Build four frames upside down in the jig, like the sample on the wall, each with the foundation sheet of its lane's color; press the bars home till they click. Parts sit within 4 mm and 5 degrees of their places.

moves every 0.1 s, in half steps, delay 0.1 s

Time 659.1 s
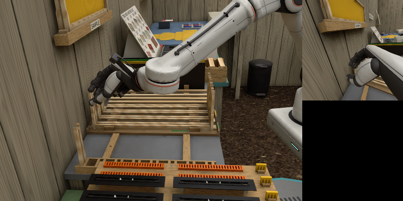C525 R451592450424564514496474596034t521539676i534594678m509594678r486557594l470556584e591522449

R503512401
R498520407
R496522426
R496516451
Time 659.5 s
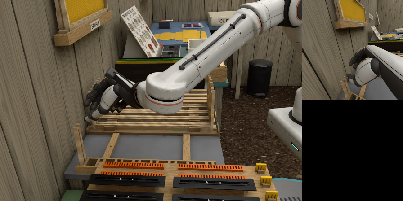C525 R451595429425564515497474597034t521539676i534594678m509594678r486557594l470556584e587530439

R498508478
hold
hold
hold
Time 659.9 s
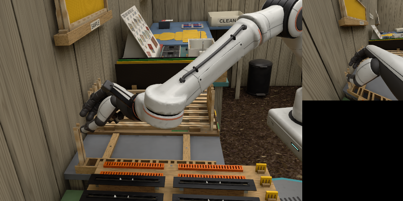C525 R450598422424564514497474597034t521539676i534594678m509594678r486557594l470556584e585534435

hold
hold
R501496504
hold
hold
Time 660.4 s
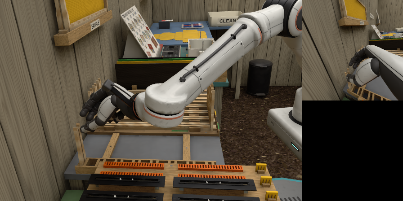C525 R450598422424564514496475597034t521539676i534594678m509594678r486557594l470556584e585534435

hold
R479504506
R459510508
R457518510
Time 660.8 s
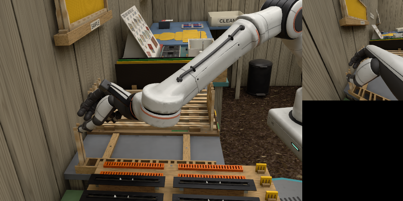C525 R447598422424564514496475597034t521539676i534594678m509594678r486557594l470556584e584535435

R471516506t500502500i500497500m500497500
R487512506t500508500i500491500m500495500
R499506502t500510500i500494500m500495500
Rt500504500i500494500m500495500
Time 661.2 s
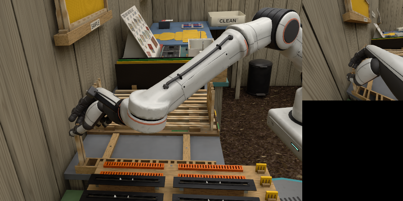C525 R441602423425564514496475597024t521544676i534588678m509590678r486557594l470556584e579542434

Ri500498500m500497499
Rt500506498i499496499m499494498r500500497l500500498
R501500502t501513496i499494498m499493497r500500496l501500496
Rt501515495m499492496r500500496
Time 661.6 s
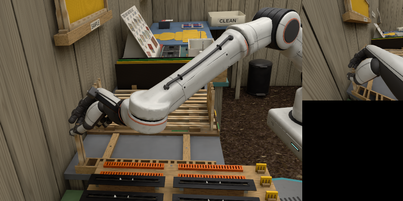C525 R441602423424564514496475597018t522546676i533582677m509589678r486557591l470556582e579542434

Rt501514496i499495498m500490496r500500496l501501496
Rt500512497m500489496r500500496l501501496
Rr500500496
R502492501r499501496l500501497
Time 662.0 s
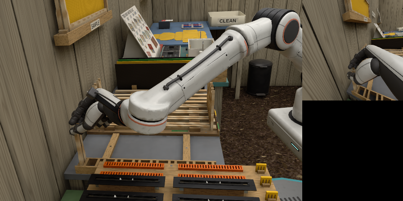C525 R441602423424564514496474597015t522548676i532577675m509590678r486557587l471557578e579542434

R502468501m499488496r499501496l500501497
R502442508
R506436536r500501497l500501497
R509448568
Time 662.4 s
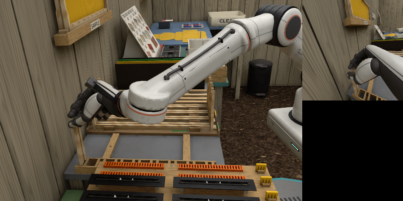C525 R441595424424564514496474597015t522548676i532577675m509590678r486557582l470558575e581540435

R512470594
R514486608t499512496r499502499l500501499
R518498613
R518498613
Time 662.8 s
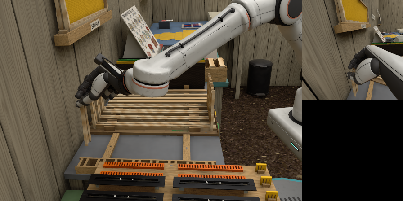C525 R444590445424564513496475597014t523548676i532577675m509590679r486559580l469559572e586528445

R518496613r500502499
R516496614
R514498615
R514498615t498512497m500488495
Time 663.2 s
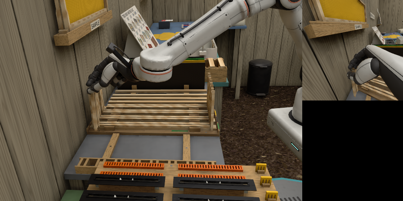C525 R447590469424564513496475597014t523548676i532577675m509590679r486561579l469559572e591520456

R513498613498502501500
R513496613
R512496613
R512498613498500501500
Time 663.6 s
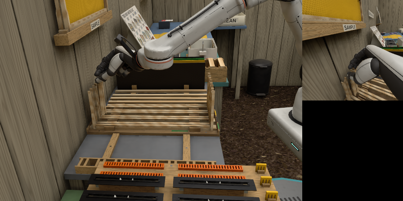C525 R450590493424564512496476597015t522548676i532577675m509590679r486561579l469559572e595515465

R512498613
R506498609
R481500587500502500500
R457504560t497512496
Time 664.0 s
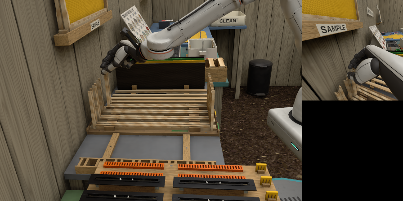C525 R451590517424564511495477597015t522548676i532577675m509590679r486561579l469559572e598514474

R459514530
R476518511
R490510501
hold
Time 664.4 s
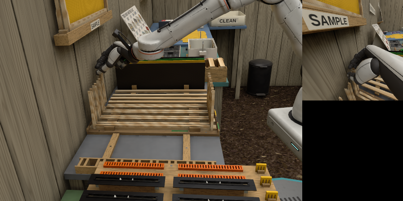C525 R443593523424564511496478597015t521548676i532577675m509590679r486561579l469559572e591518477

hold
R502498499
hold
hold
R502498499
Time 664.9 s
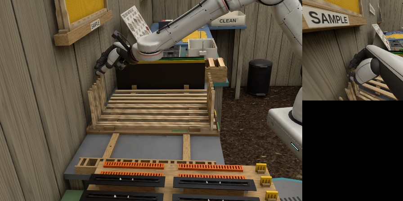C525 R443593523424564512496477597015t521548676i532577675m509590679r486561579l469559572e590519477

R503500497
hold
R502498499
hold
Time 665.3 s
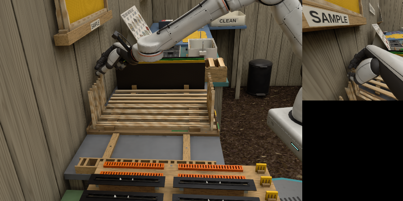C525 R443594522424564512496477597015t521548676i532577675m509590679r486561579l469559572e590519477

hold
R502510501
R504520501500502500500
R504520501
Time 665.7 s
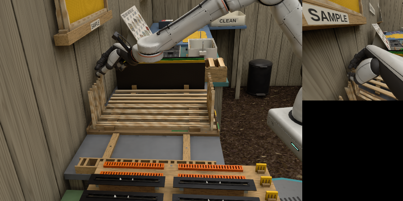C525 R443595523424564512496477597015t521548676i532577675m509590679r486561579l469559572e590519477

R502508501499500498500
R501500502500500494500
R500498500499500490500
R500502500
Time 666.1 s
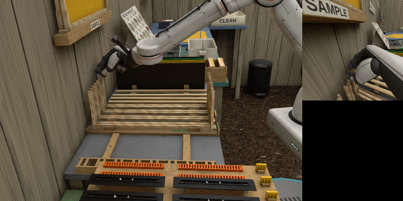C525 R443597523426566512496477597015t521548676i532577675m509590679r486561579l469559572e588520477

R502506501
R508506500501500504500
R512508499500500508500
R510508497500500508500
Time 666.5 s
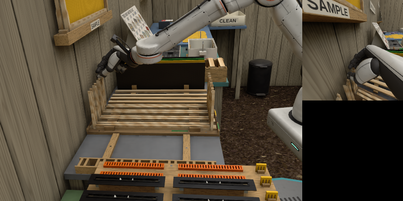C525 R444598523426566512496477597014t522548676i532577675m509590679r486561579l469559572e588520477

hold
Rt498510497m499486495
hold
R502504501
R500498500
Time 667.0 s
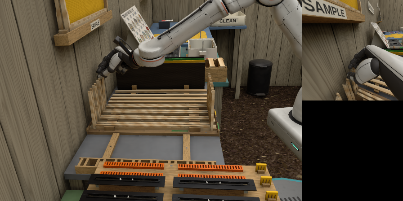C525 R445598523424564513497477597014t522548676i532577675m509590678r486561579l469559572e589520477

R500492500
R498484501
R496478501501500502500
R498484501
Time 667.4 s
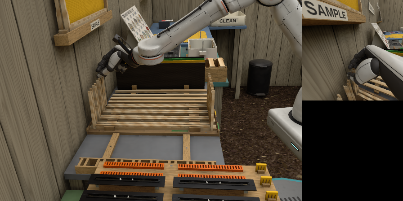C525 R444596523424564513497477597015t521547676i532577675m509589678r486561579l469559572e589519477

hold
hold
R502504501499498498500
R502510501
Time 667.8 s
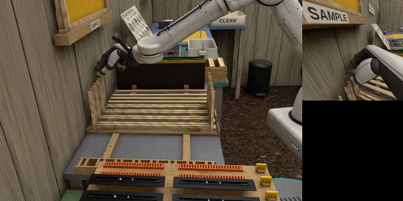C525 R443595523424564513496477597015t521547676i532577675m509589678r486561579l469559572e589519477

R501512502501498496500
R500508500501498496500
R500500500500500492500
R500496500497500490500
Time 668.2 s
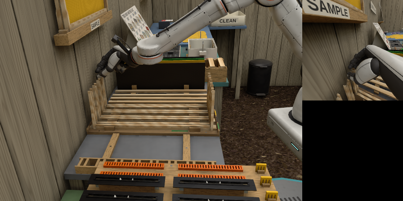C525 R443597523426567512494477597015t521547676i532577675m509589678r486561579l469559572e589520477

R500502500498500494500
R502506501
R508504500502500506500
R512500499501500510500
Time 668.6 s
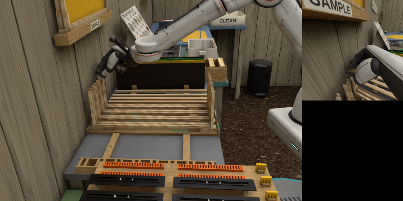C525 R443598523429569511494478597015t521547676i532577675m509589678r486561579l469559572e588520477

R510500499
R504500499501500502500
hold
R502498499
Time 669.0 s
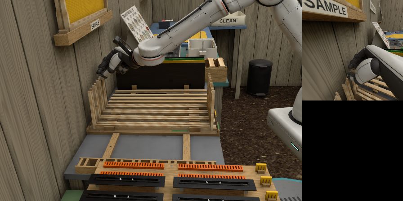C525 R445599523426566512495477597015t521547676i532577675m509589678r486561579l469559572e589519477

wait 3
R502500501t498509498m500490496
Rt499503499m500497499
Rt500499500i500501500m500501500
R502500499i500502500m500501500
Rt500498500i500503500m500502500
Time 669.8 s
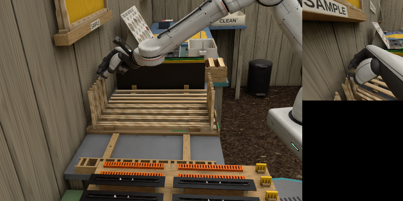C525 R445599523426566512495477597018t522546676i532578675m509591679r486561579l469559572e589519477

Rt500498500i500503501m500502500
Rt500495500i500507501m500504500r500499502l500499502
Ri501509501m500502499
Ri501509501m500500499r500497508l501497507
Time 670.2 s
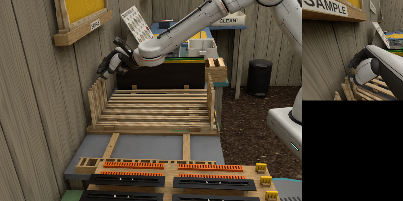C525 R445599523426566512495477597026t522542676i532584676m509594679r486560581l468559573e589520477

Ri501506501r500498505l501499504
Ri501504501r500499503l501498507
R500492500r500498505l501499506
R502486499
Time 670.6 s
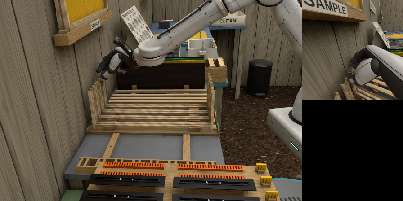C525 R445599523426566512495477597032t521540676i533592677m509594678r486558587l469556580e589520477

R502476499r500499504
R506470500r500500503l501500501
R518470499501498496500r500501502
R532476497504494491500r500501502
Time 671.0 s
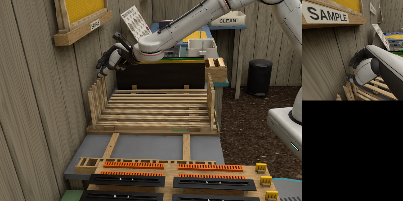C525 R445594523426567512494477597032t522540676i534593678m509594678r486556593l470556584e591518477

R530480498508490483500
R522482498510488476500
R516480498511486472500
R516482498511486472500
